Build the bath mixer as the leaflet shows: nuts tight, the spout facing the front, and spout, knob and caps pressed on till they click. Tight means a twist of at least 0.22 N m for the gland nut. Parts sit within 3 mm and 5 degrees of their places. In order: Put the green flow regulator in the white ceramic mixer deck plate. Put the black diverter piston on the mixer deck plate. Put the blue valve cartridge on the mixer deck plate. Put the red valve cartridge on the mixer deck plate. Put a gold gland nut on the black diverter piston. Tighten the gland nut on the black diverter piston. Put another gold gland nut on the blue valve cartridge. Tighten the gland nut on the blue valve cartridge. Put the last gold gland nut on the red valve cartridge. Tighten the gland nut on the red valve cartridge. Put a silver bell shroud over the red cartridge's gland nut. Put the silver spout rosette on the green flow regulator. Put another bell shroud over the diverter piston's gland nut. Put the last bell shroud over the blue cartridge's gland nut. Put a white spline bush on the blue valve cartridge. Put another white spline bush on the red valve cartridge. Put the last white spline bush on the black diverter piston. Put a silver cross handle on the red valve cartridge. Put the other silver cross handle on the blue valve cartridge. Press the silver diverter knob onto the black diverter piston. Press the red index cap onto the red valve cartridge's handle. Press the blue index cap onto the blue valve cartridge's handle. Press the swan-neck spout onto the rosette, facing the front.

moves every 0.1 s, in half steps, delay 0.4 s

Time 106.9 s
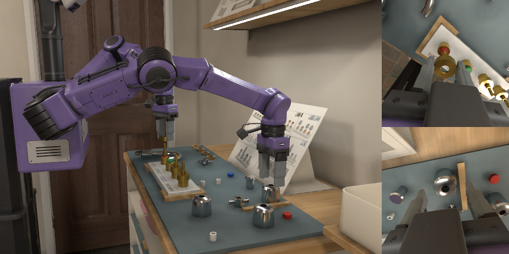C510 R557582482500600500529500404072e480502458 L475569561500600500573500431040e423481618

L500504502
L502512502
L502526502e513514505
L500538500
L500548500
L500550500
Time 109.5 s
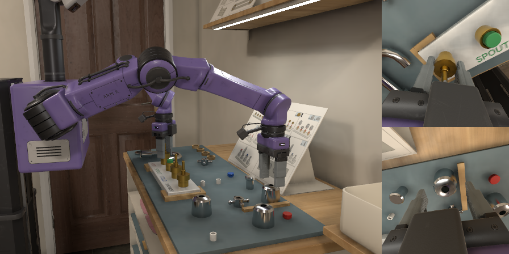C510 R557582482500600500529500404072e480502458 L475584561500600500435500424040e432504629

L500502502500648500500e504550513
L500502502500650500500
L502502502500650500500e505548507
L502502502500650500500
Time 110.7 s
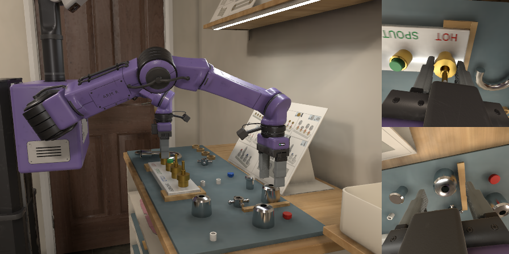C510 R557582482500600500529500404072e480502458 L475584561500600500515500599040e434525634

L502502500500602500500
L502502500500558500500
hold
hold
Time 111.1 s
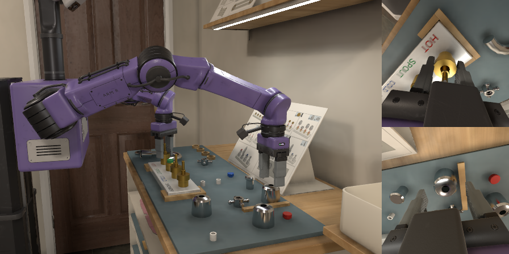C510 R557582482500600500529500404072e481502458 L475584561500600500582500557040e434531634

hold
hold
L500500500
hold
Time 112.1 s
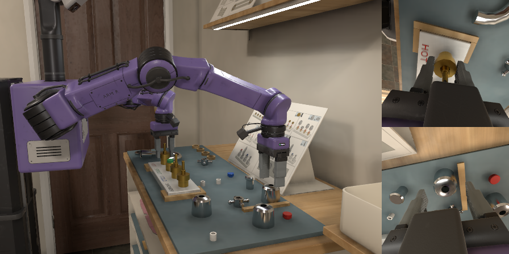C510 R557582482500600500529500404072e480502458 L475584561500600500594500534040e434534634

L500500500500500500510
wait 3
L500500500500494500500
L500502500500472500500
L500502500500442500500
L500502500500404500500e500476502
L500502500500376500500
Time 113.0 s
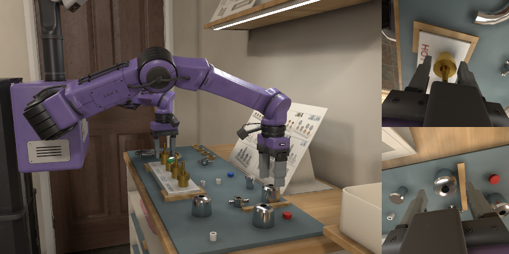C510 R557582482500600500529500404072e480502458 L475584561500600500594500535050e434534634

L500500500500358500500e500466498
L500500500500350500500
L500498500500348500500e498460498
L500500500500348500500
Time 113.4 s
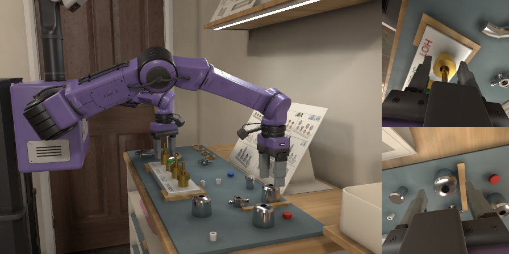C510 R557582482500600500529500404072e480502458 L475585561500600500563500578050e434530634

L500498500500348500500e499460494
L500498500502348500500
L500498500502348500500e499460494
L500500500502348500500
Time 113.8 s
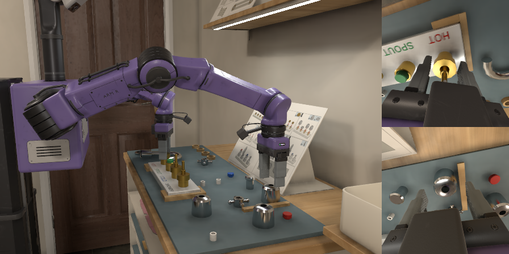C510 R557582482500600500529500404072e480502458 L475585561500600500494500600050e434524634

L500500500500350500500e498460491
L500500500500350500500
L500500500500350500500e496456489
L500500500500348500500
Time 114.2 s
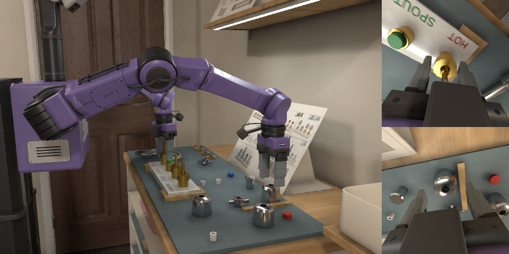C510 R557582482500600500529500404072e480502458 L475585561500600500415500552050e434517633

L500500500500348500500e495456485
L500498500500348500500
L500498500500348500500e496456481
L500498500500348500500
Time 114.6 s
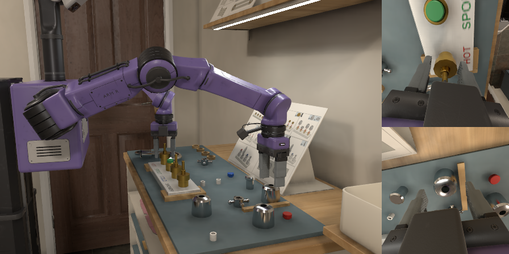C510 R557582482500600500529500404072e481502458 L475585561500600500404500471050e433509631

L498500500500348500500e495452475
L500500502500354500500
L500500500500372500500
L500498500500400500500e494464476
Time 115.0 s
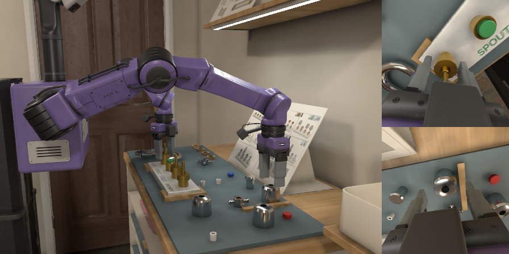C510 R557582482500600500529500404072e480502458 L476585561500600500449500414050e432501627

L500498500500438500500
L500498500500470500460
L500500502500490500460
L500500500500498500460
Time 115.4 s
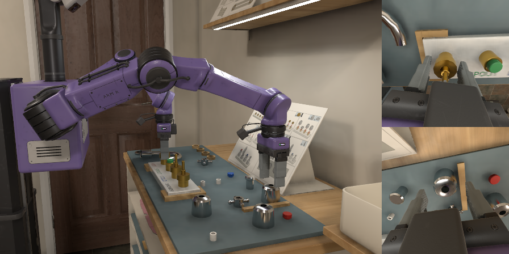C510 R557582482500600500529500404072e480502458 L476585561500600500521500402050e431493623

L500500500500500500490
L500500500500506500490
L500500500500530500490
L500500500500562500500e504526519
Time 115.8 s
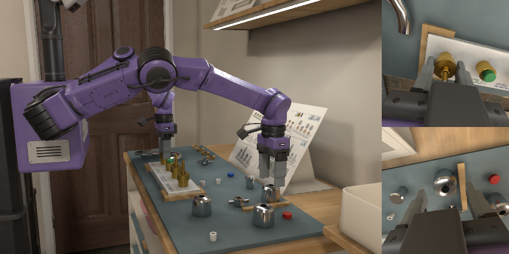C510 R557582482500600500529500404072e480502458 L475584561500600500535500406040e431492622

L500500500500602500500
L500500500500632500500e508552530
L500500500500650500500
L500500502500656500500e506558530
L500500502500658500500
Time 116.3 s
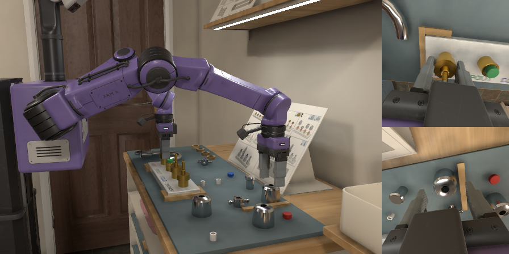C510 R557582482500600500529500404072e480502458 L475584561500600500508500400040e432495624

L500500502500660500500e506556522
L500500502500660500500
L500500502500660500500e505554515
L500500502500660500500
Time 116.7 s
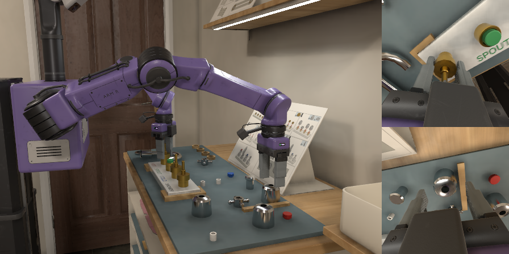C510 R557582482500600500529500404072e480502458 L475585561500600500430500428040e433504629

L500500502500660500500e504550513
L500500502500660500500
L502500502500658500500e505550507
L502500502500658500500
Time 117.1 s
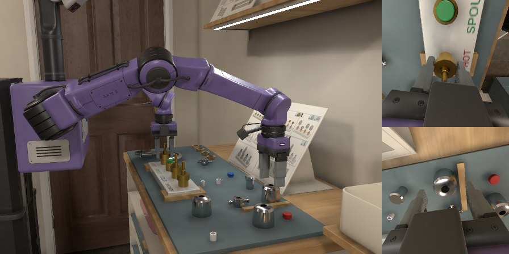C510 R557582482500600500529500404072e480502458 L475585561500600500400500510040e433512632

L502500502500658500500e503546505
L502500502500660500500
L502500500500660500500e501548506
L502500500500660500500
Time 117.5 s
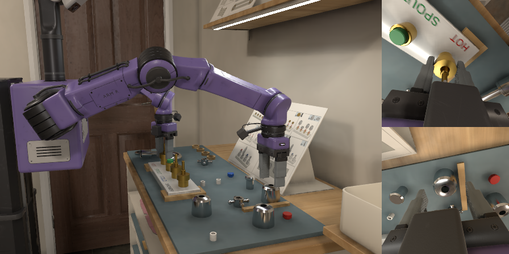C510 R557582482500600500529500404072e480502458 L475585561500600500445500583040e434520633

L502500500500660500500
L502500500500660500500e500544502
L502500500500648500500
L502500500500606500500
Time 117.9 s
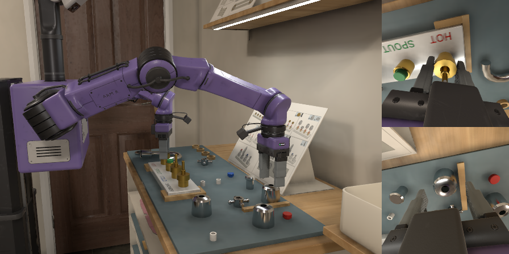C510 R557582482500600500529500404072e480502458 L475585561500600500541500591040e434527634

hold
hold
hold
hold
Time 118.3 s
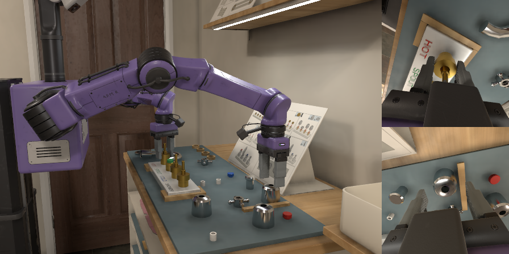C510 R557582482500600500529500404072e480503458 L475585561500600500591500543040e434533634

L500500500500500500500
hold
hold
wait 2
L500500500500498500510
